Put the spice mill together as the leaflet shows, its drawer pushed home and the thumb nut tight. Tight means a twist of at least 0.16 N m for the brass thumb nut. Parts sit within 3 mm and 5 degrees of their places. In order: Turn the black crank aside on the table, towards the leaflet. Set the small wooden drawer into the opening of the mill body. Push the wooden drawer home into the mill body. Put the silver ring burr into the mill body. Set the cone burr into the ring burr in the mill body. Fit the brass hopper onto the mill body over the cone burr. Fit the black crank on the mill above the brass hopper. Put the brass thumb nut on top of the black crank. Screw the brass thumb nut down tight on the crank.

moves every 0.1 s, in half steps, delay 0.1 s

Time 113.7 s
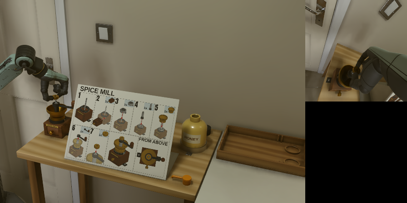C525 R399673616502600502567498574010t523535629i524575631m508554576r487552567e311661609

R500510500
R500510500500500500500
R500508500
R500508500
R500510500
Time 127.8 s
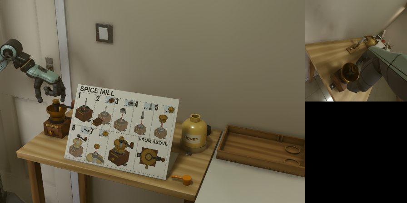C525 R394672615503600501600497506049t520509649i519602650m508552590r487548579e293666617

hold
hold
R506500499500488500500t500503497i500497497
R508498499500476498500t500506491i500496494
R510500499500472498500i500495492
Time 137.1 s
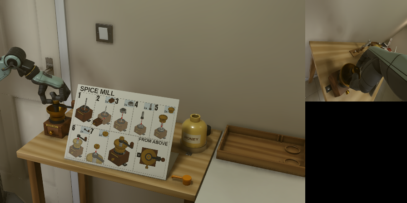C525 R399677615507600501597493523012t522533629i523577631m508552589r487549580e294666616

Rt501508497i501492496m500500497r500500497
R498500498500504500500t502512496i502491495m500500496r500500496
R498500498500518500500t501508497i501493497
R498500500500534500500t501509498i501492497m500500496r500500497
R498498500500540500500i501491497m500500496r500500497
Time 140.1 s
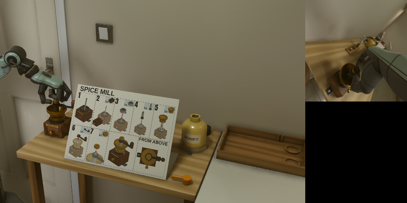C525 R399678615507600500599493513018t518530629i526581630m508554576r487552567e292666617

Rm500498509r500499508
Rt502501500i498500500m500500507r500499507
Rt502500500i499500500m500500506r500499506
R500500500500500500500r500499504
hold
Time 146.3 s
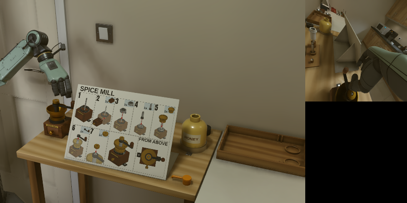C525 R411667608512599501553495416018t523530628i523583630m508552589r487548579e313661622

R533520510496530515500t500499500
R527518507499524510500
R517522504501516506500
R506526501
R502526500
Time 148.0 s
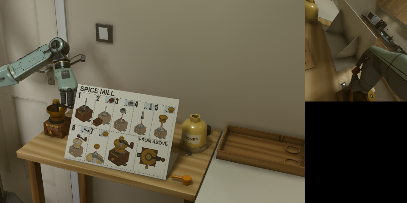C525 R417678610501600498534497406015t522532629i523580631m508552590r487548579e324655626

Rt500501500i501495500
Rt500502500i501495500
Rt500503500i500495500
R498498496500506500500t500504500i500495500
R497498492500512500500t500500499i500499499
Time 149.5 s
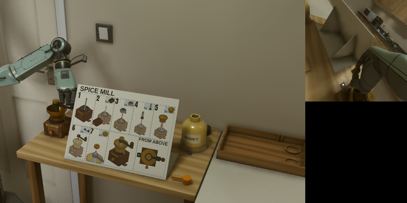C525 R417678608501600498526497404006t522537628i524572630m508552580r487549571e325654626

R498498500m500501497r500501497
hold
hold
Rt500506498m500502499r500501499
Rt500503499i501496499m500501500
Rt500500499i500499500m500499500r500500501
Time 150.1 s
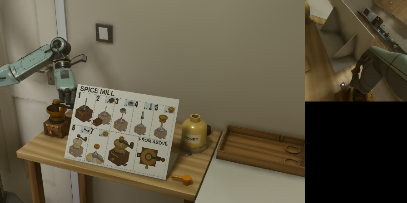C525 R417678608501600498526497404007t522537628i524572630m508553576r487551568e325654626

Rt500499500i500501500r500499501
hold
R494492499498496500500t500499500i500501500
R485478496498490498500t500498500
R473464489497478492500t500494499i499505499m500500501
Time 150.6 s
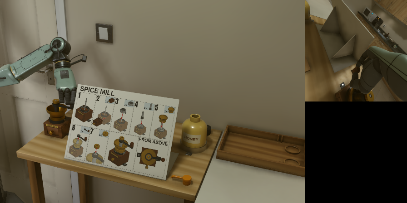C525 R416677608501600497527497404009t522535629i524574631m508552576r487550568e325655626

R459458478495468489500t500491500i499510499m500500506r500499505
R452452469496464484500t500491501i499511499m500501509r500499506
R456440465500462482500t500496501i499507500m500501509r500499507
R466432466504464485500m500500507r500499506
R483436478511468491500t500501500r500499505
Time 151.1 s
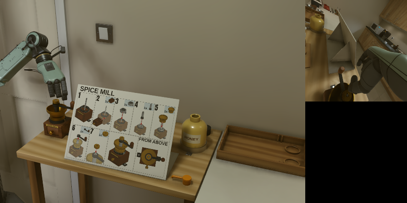C525 R407664602514599497553490416025t522525629i523585630m508553585r487549574e310662622

R501450492512470499500
R513470507511474505500m500500501
R518490516509478507500
R516506518507486507500
R512514515505492506500
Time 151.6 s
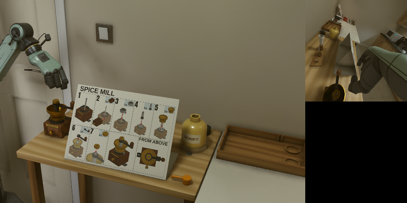C525 R407653601514599510573497432024t522526629i522586630m508552589r487548579e314660617

R509514509
R507512505
R502508502500500500500
R500502500
hold
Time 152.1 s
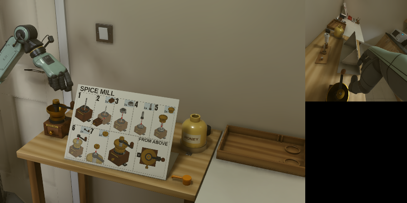C525 R409657604511599512576500435024t522526629i522586630m508552589r487548579e315660617

hold
hold
hold
hold
hold
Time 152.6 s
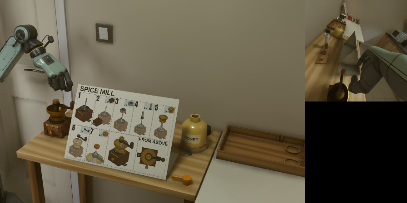C525 R409657604511599512576500435024t522526629i522586630m508552589r487548579e315660617

hold
hold
hold
hold
hold
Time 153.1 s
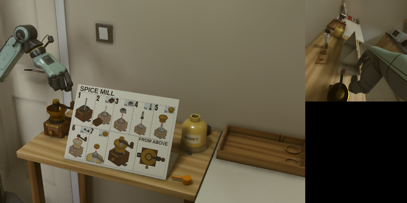C525 R409657604511599512576500435024t522526629i522586630m508552589r487548579e314660617

done
